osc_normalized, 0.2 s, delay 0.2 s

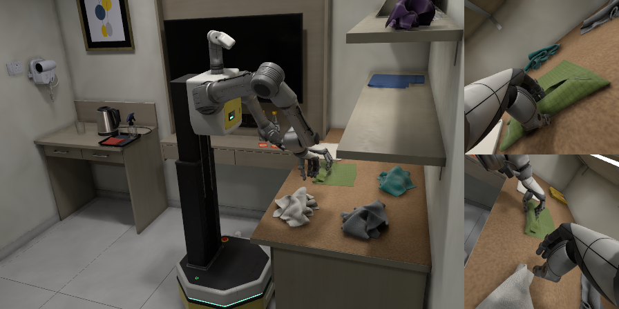R 512 -116 104, 0 0 -100, 43 90 0, 25, tips 15 30 134, 25 71 136, 7 71 135, -11 71 131. L 531 159 27, 23 0 -97, -97 0 -23, 35, tips 14 -24 134, 25 -74 135, 7 -75 135, -12 -71 132. Base. Camera 884 -1787 887, -37 85 -36, 92 38 -7

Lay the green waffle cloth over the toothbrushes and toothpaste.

[0.000, 0.000, 0.000, 0.000, 0.000, 0.000, 0.51, 0.000, 0.000, 0.000, 0.000, 0.000, 0.000, 0.000, 0.000, 0.000, 0.000, 0.000, 0.000, 0.001, 0.000, 0.002, 0.009, 0.150, 0.000, 0.62, 0.000, 0.000, 0.000, 0.000, 0.000, 0.000, 0.000, 0.000, 0.000, 0.000, 0.000, 0.000, 0.000, 0.000, 0.000]
